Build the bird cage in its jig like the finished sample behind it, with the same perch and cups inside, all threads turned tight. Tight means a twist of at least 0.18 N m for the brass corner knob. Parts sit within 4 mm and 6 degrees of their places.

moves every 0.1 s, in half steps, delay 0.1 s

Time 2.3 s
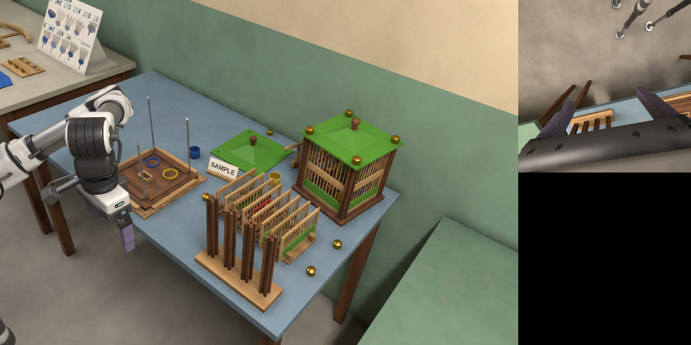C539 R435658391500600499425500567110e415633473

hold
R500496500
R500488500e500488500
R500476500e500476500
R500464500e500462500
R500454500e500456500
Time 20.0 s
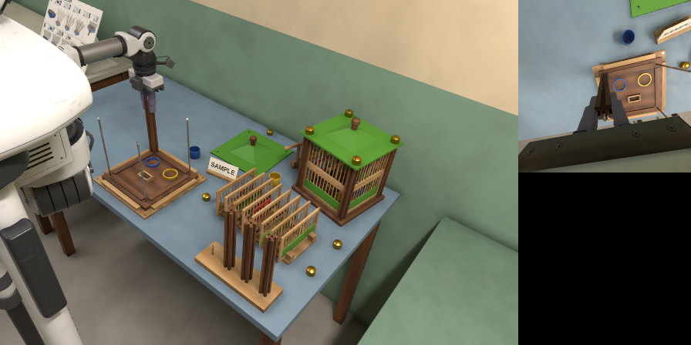C539 R423674540501600500578500437025e370615466

R500502500
hold
hold
hold
R500472500
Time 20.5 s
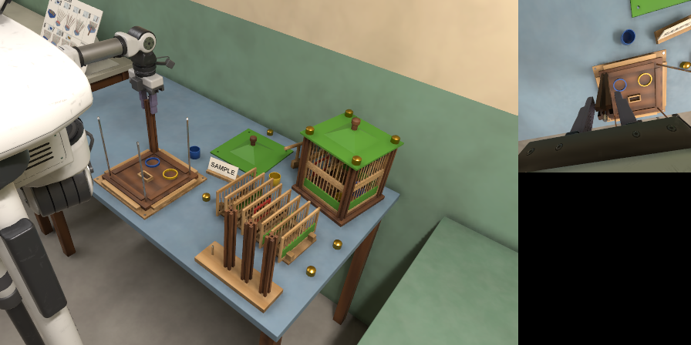C539 R423675540501600500578500437035e370615466

R500442500
R504410495
R511402483500500500506
R527418457
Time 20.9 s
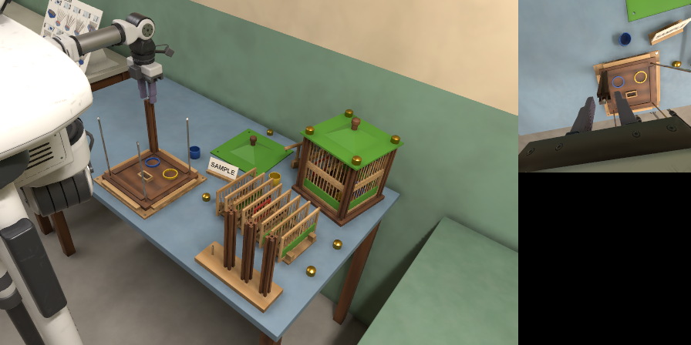C539 R424660539501600501578500437035e370607465

R544446427
R556476408
R558494402
R561504399
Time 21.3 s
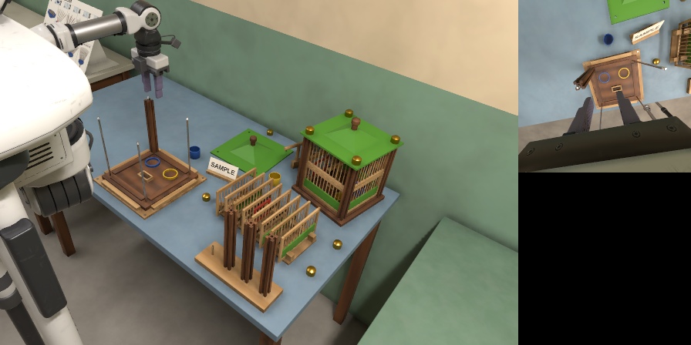C539 R433653523500600501578500437041e366602462

R561506399e490496492
R561506399e497498497
R561506399e504496501
R561504399
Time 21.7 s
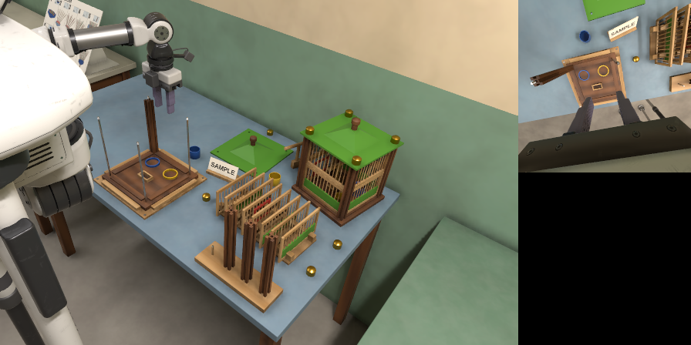C539 R445654503500600501578500437041e365601460

R561504399498500499500
R561504399
R561506399
R563504400
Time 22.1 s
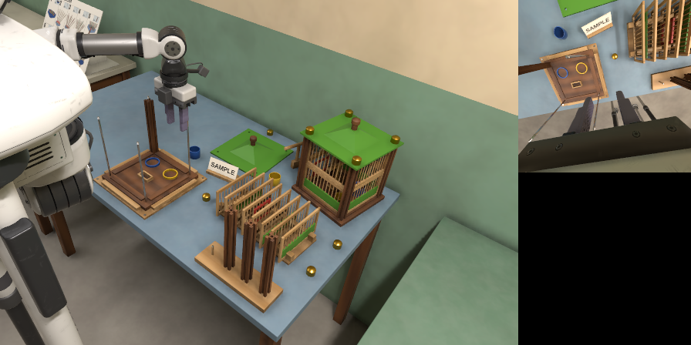C539 R457654482500600500578500437041e369598462

R561504399
R561504399
R561504401
R561504401
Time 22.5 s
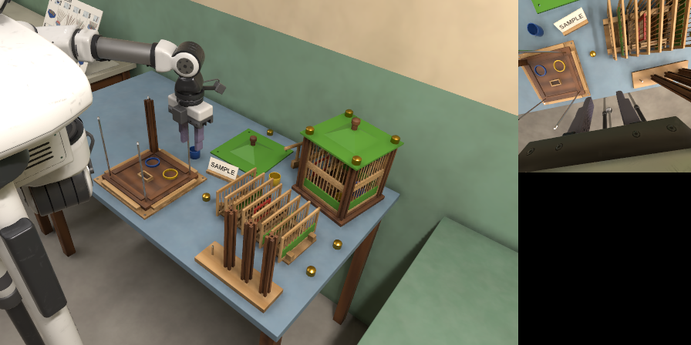C539 R469655462500600500578500437041e379594466

R561504401e578490527
R561504399e589516537
R561504399e598518535
R561504399
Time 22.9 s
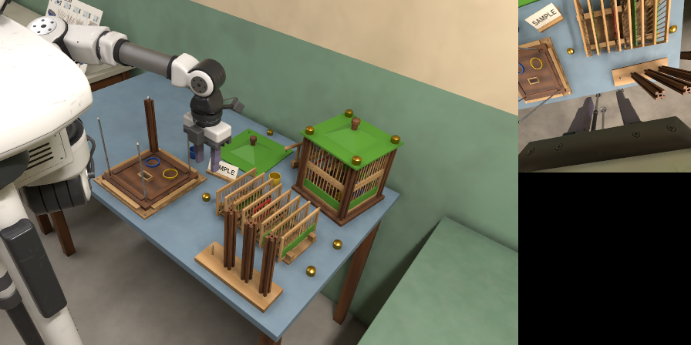C539 R482656442500600500578500437041e396594473

R558506402
R553510409e605494509
R548518424e598524513
R532526448e572536512
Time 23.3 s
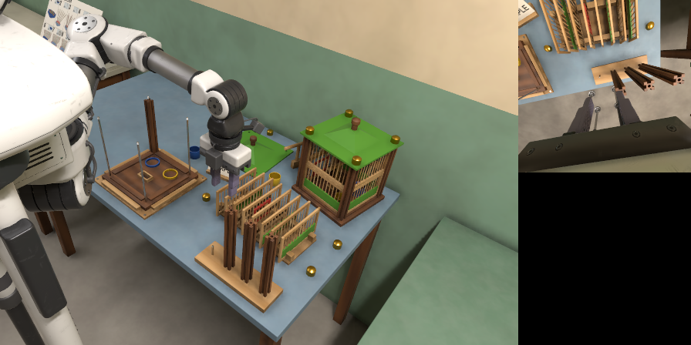C539 R492658424500600500578500437041e418593475

R519528471
R507518488
hold
hold
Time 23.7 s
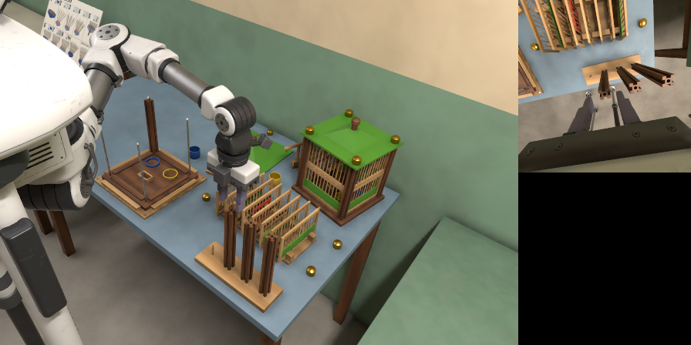C539 R495662420500600500578500437041e423596476

hold
hold
R500520500
R500540500
R500554500498500499500
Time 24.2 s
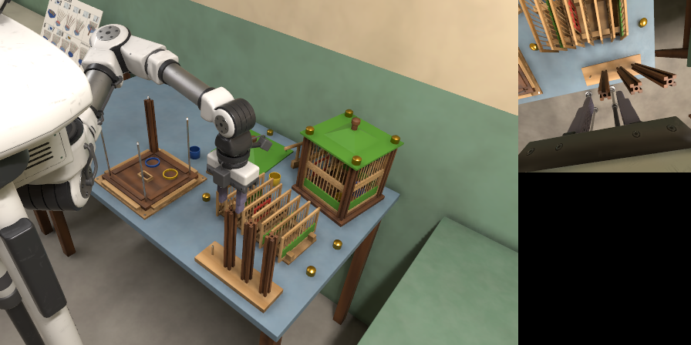C539 R494666420500600500578500437041e424598476

R500554500
R498546499
R500534500
R500518500
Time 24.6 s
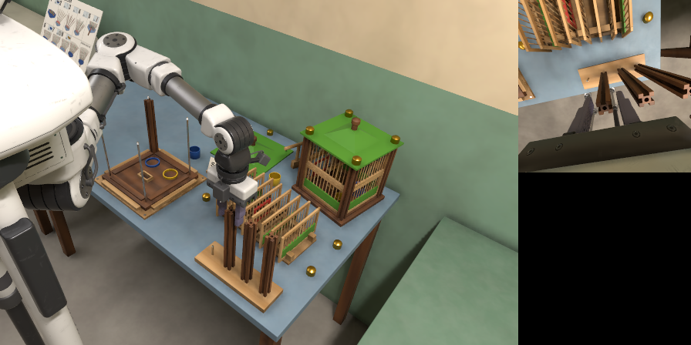C539 R494675420500600499578499437041e425602477

hold
hold
R499500502500500500460
R499500502500500500460
R500500500500500500460
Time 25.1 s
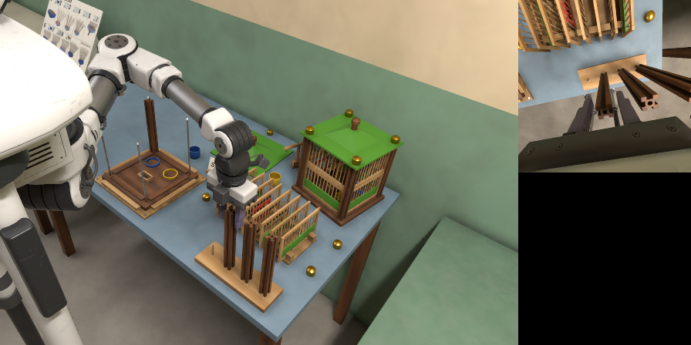C539 R494676420500600499578499437036e425602477

R500500500500500500463
hold
hold
hold
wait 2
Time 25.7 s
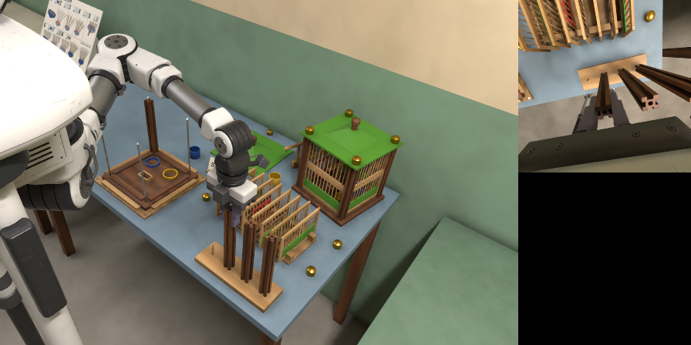C539 R494676420500600499578499437021e425603477

hold
R502472501
R501442503
R494414515
R486406531e453470493
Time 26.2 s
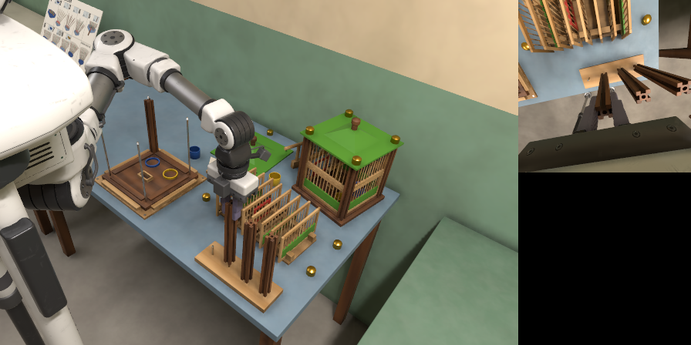C539 R494666421500600499578499437021e422598476

R475412557e429480495
R466428579e417494494
R461440592e411498492
R462444597e418502491
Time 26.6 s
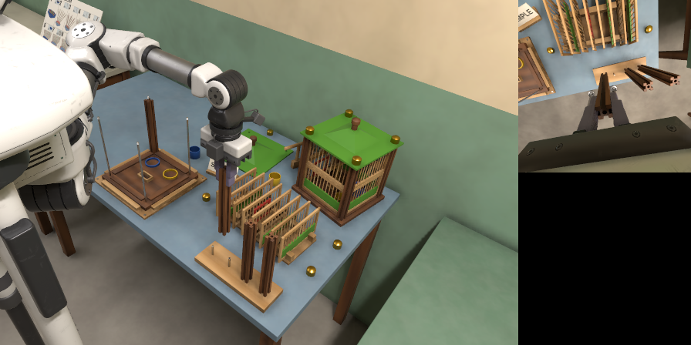C539 R488651435501600498578499437021e406596475

R460444596e426502487
R459446598e435502486
R459446598e444500485
R460444596502500501500e452500486
